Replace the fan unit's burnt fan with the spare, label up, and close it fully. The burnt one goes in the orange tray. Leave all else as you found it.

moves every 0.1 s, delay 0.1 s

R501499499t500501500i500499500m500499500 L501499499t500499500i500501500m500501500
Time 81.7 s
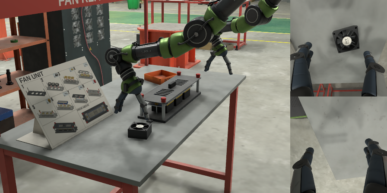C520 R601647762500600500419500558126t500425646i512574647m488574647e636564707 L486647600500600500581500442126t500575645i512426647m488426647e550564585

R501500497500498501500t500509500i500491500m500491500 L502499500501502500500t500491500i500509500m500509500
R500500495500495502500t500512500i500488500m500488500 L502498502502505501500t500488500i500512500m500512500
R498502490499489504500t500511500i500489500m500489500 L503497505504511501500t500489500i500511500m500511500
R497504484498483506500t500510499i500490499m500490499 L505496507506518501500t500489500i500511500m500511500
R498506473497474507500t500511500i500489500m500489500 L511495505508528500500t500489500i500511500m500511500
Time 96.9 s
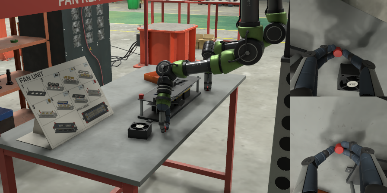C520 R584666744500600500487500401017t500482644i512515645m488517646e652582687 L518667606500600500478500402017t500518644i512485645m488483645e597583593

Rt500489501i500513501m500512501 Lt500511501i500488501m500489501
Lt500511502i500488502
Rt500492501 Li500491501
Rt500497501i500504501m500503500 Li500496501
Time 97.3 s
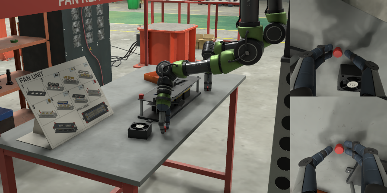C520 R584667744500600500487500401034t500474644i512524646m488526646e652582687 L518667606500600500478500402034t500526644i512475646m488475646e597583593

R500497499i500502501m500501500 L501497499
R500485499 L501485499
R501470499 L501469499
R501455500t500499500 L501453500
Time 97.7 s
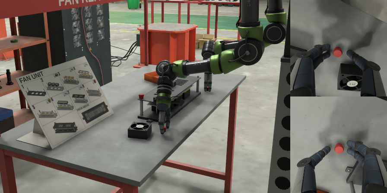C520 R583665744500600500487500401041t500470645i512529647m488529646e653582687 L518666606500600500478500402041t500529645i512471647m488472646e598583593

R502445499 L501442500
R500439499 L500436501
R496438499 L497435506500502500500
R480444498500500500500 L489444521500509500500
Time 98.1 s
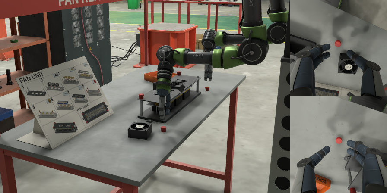C520 R584649744500600500487500401042t500470645i512529647m488529646e656581685 L517648606500600500478500402041t500529645i512471647m488471646e601582592

R462454497 L478456539500517500500
R443470496 L468473556500525500500
R430485495 L461487566500529499500
R426495494 L460496569500531499500
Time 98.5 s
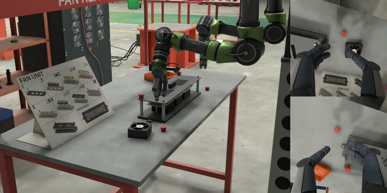C520 R574633743500600500487500401042t500470645i512529647m488529646e650582690 L512632616499600500463500407041t500529645i512471647m488471646e595583593

R429499494 L461499567500530500500
R443502495 L468501557500526501500
R458506495 L476505544501520501500
R476517497 L486516527501512501500
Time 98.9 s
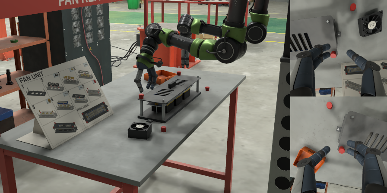C520 R550632741501600500487500401042t500470645i512529647m488529646e630583698 L498632638500600499434500425041t500529645i512471647m488471646e580583602

R489526498 L494526513
R498527499 L499529503501502500500
R501522499 L500524500
R501513500 L500514499
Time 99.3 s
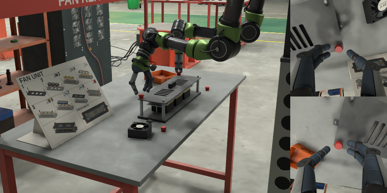C520 R544639741500600500487500401042t500470645i512529647m488529646e624582699 L494639645500600500427500432041t500529645i512471647m488471646e576582605

hold
R501502500
hold
hold
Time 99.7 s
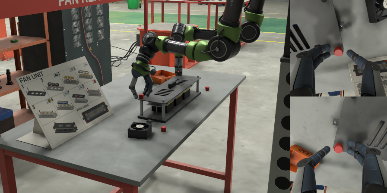C520 R543642741500600500487500401042t500470645i512529647m488529646e624582699 L494642645500600500427500432041t500529645i512471647m488471646e576582605

R501499499
Rt500508500i500491500m500492500 Lt500492500i500508500m500508500
Rt500512500i500488500m500488500 Lt500489500i500512500m500512500
Rt500512500i500488500m500488500 L501500500t500489500i500512500m500512500
Rt500512500i500489500m500489500 Lt500489500i500511500m500511500
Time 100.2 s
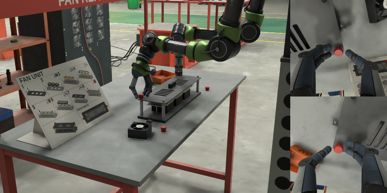C520 R544643740500600500487500401031t500475645i512523647m488523647e624582699 L494642645500600500427500432030t500524645i512477647m488477647e576582605

Rt500508497i500493498m500494498 Lt500492497i500507498m500506498
Rt500519491i500486494m500487494 Lt500481491i500514494m500513494
Rt500529483i500480489m500480489 Lt500470482i500521489m500522489
Rt500529483i500480490m500479490 Lt500469481i500522488m500523488
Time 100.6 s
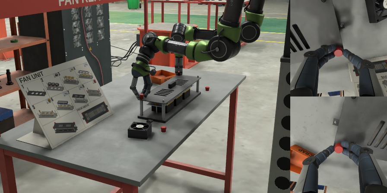C520 R544643741500600500487500401015t500482645i512514646m488515646e624582699 L494643645500600500427500432015t500518645i512486646m488485646e576582605

Rt500530482i500479489m500478489 Lt500469482i500522489
Rt500530482m500477489 Lm500524488
Ri500479489
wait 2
R500495498 L502495501
R500492498 L502492501
R500489498 L502489501
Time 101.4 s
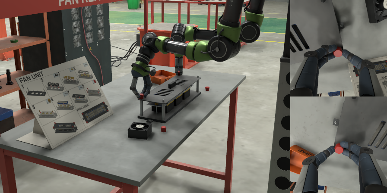C520 R544643741500600500487500401013t500484644i512512645m488514645e625582699 L494643645500600500427500432013t500516644i512487645m488486645e576582605

R501486498 L502486500
R501486499i500478489m500475487 L501486500
R501486500t500528484 L501486500
R500490500 L500489500
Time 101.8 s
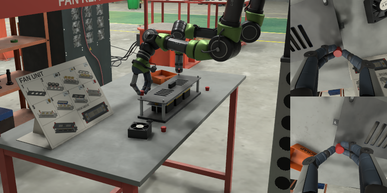C520 R544638740500600500487500401012t500485643i512513645m488516646e625582699 L494638645500600500427500432012t500515643i512487645m488485645e577582605

R500494500
hold
hold
hold
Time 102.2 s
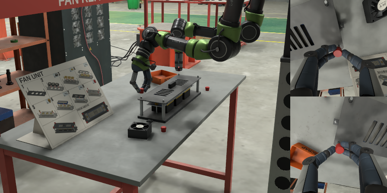C520 R543636741500600500487500401012t500485643i512513645m488516646e624582699 L494636645500600500427500432012t500515643i512487645m488485645e576582605

R501494499 L501495499
R500490501 L499490498
R495486511 L488486494
R488486524t500527485m500474486 L474485489
R478491540 L455490483
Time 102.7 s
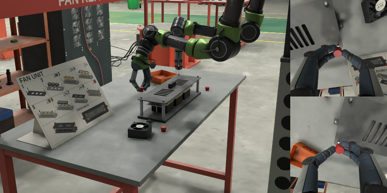C520 R543634741500600500487500401012t500485643i512513645m488516646e624582699 L493634645500600500427500432012t500515643i512487645m488485645e576582606

R471500550 L444499478
R474519545 L446516479
R482536532 L458533483500500501500
R492550516 L477548489
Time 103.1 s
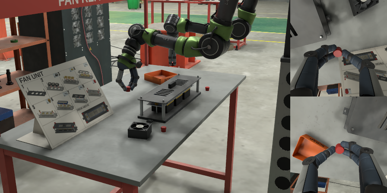C520 R535634755500600500487500401012t500485643i512513645m488516645e612579706 L477633638501600500427501432012t500515643i512487645m488485645e566580609

R499555505 L491555494
R502555500 L500557498
R503553498 L502555499
R501544499 L502547500
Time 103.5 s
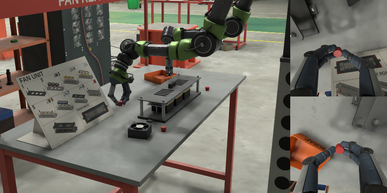C520 R532651760501600500487500401012t500485643i512513645m488516645e608577708 L471650636500600500427500432012t500515643i512487645m488485645e560578610

R501535499 L501537500
R500523500 L501525500
R501515499 L501515500
L502508499t500471484i500522489m500525487
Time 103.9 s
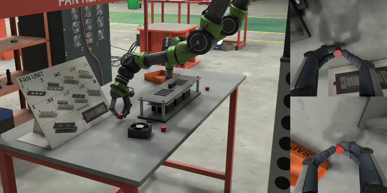C520 R532664760500600500487500401012t500485643i512513645m488516645e603575710 L471664636500600500427500432012t500515643i512487645m488485645e556576612

L502503499
hold
R501500500
Rt500526486m500473486
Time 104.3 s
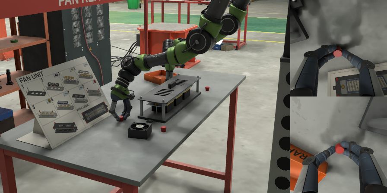C520 R532666759500600500487500401012t500485643i512513645m488516645e603575710 L471666636500600500427500432012t500515643i512487645m488485645e556576613

hold
Rt500514494i500488495m500486494 Lt500485493i500512495m500513494
Rt500501500i500499500m500499500 Lt500501500i500501500m500501500
Rt500499500i500501500m500501500 Lt500502500i500499500m500499500
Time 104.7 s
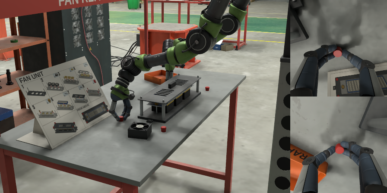C520 R532666759500600500487500401013t500485643i512513645m488515645e602575711 L471666636500600500427500432013t500515643i512486645m488485645e555576613

Rt500498500i500502500m500503500 Lt500502500i500498500m500498500
Rt500497500i500503500m500504500 Lt500502500i500496500m500496500
Rt500493500i500510500m500508500 Lt500508500i500489500m500491500
Rt500490501i500512501m500508501 Lt500513501i500486501m500488501
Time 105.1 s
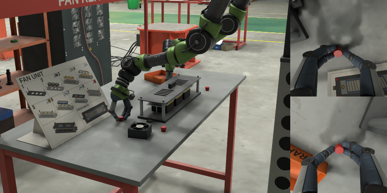C520 R532666760500600500487500401019t500481644i512516645m488518645e602575711 L471666636500600500427500432019t500519644i512484645m488482645e555576613

Rt500493501i500509501 Lt500509501i500489501m500491501
Lt500505501i500494501
Rt500499501 Lt500501501
R501491499t500499501 L501491500
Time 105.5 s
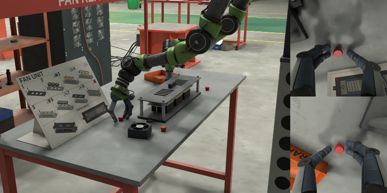C520 R532666760500600500487500401036t500473644i512526646m488526646e602575711 L471666636500600500427500432041t500530645i512472646m488472646e555576613

R501478500 L501478500
R501462500 L502469498
R501449500 L504467496500501500500
R502442499 L507470492
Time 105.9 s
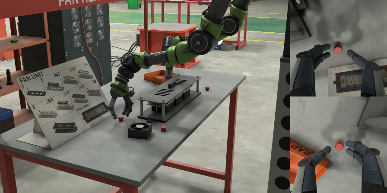C520 R532661760500600500487500401037t500472645i512527646m488526646e605576709 L471661636500600500426500432041t500530645i512471647m488472646e558577611

R502439498500499500500 L510473487
R501440491500496500500 L512475484500501500500
R500444478500489500500 L514476482500502500500
R499455460500481500500 L514476481
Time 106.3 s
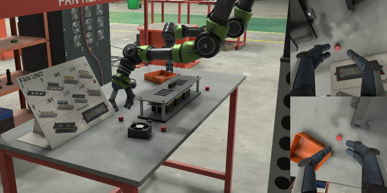C520 R532641759499600500488500401037t500472645i512527646m488526646e610578707 L473652632499600500426500433041t500530645i512471647m488472646e564579608

R500472442500472499500 L514475481500502500500
R499487429500466499500 L514475481500502500500
R499496423500463499500 L514475481
R499499421499462500500 L514476482499502500500
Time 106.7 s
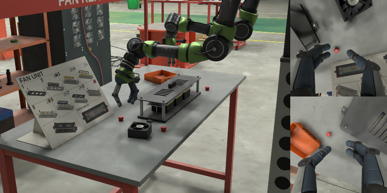C520 R532630743500600501515501401037t500472645i512527646m488526646e618581701 L478644626499600500424500435041t500530645i512471647m488472646e571581604

R499500421499462500500 L513477483500502500500
R499500421499462500500 L513479484500502499500
R498500421499462500500 L511480485500502499500
R499500424499464500500 L510481486
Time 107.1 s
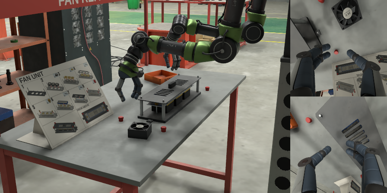C520 R532630717500600501556501417037t500472645i512527646m488526646e627582696 L482636621499600500423500436041t500530645i512471647m488472646e577582601

R499500430499467501500 L509483488500501500500
R500504442499472501500 L509486490500501500500
R500510457499479500500 L508488492
R500519473499487500500 L506490493
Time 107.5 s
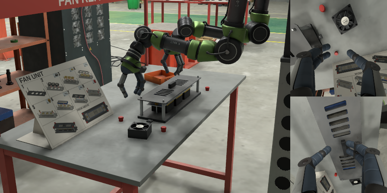C520 R531630693500600501583501444037t500472645i512527646m488526646e631583694 L485631616500600500422500438041t500530645i512471647m488472646e581583599

R500528487 L505492494
R500530495 L504493495499501500500
R501526499 L504493496
R501517500 L504494497
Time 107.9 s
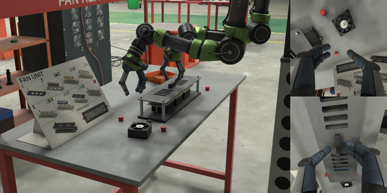C520 R531638686500600501589500454037t500472645i512527646m488526646e632583694 L487628614500600500421500438041t500530645i512471647m488472646e582583599

R502509500
L502498499
hold
hold
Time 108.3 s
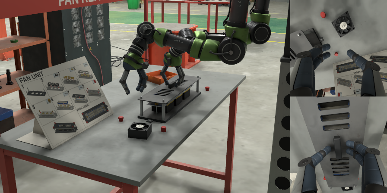C520 R531642686500600500589500454037t500472645i512527646m488526646e632583694 L487626613500600500421500439041t500530645i512471647m488472646e583583598

Rt500504500i500496500m500496500
Rt500505500
Rt500505500i500496500m500495500
R501499500t500505500i500496500m500495500
Rt500505500i500496500m500495500
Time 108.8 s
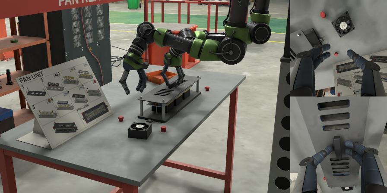C520 R531642686500600500589500454030t500476645i512523646m488523646e632583694 L487627613500600500421500439041t500530645i512471647m488472646e583583598

Rt500505500i500496500m500495500
Rt500505500i500496500m500495500
Rt500505500i500496500m500495500
Rt500505500i500496500m500495500
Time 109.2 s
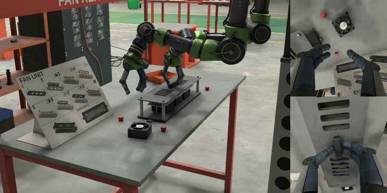C520 R531642686500600500589500454019t500482645i512519646m488517646e632583694 L487627613500600500421500439041t500530645i512471647m488472646e583583598

Rt500499500i500496500m500495500
Ri500496500m500495500
Ri500496501m500500499
Ri500496500m500501499
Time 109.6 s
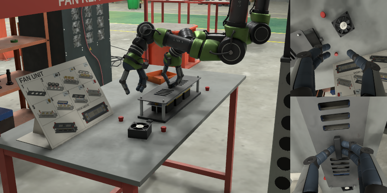C520 R531642686500600500589500454015t500482646i512515646m488513647e632583694 L487627613500600500421500439041t500530645i512471647m488472646e583583598

Ri500495500
Rt500507498i500495498m500495499
Rt500520491i500485493m500485494
Rt500531483i500476487m500476489
